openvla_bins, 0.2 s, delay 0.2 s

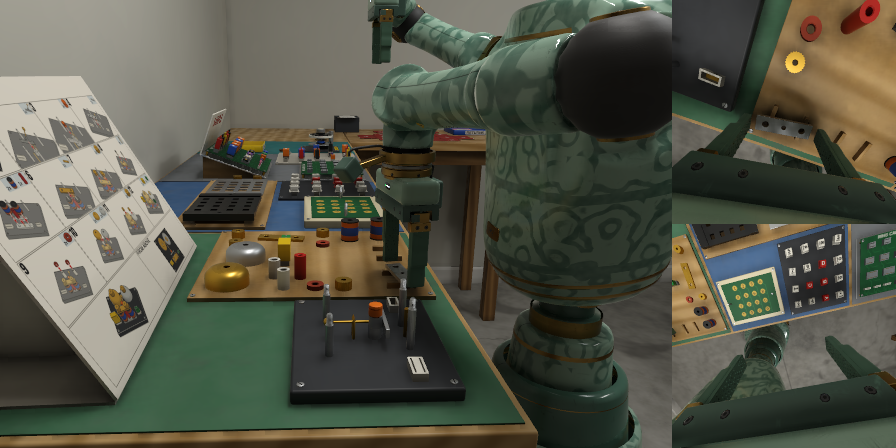R 92 -342 1093, -1 96 27, -6 -27 96, 110. L 88 53 708, -1 96 27, -23 -26 94, 88. Base. Camera 266, 1 -96 -27

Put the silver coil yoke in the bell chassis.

128 128 128 128 128 128 255 128 129 128 128 126 127 164 128 128 128
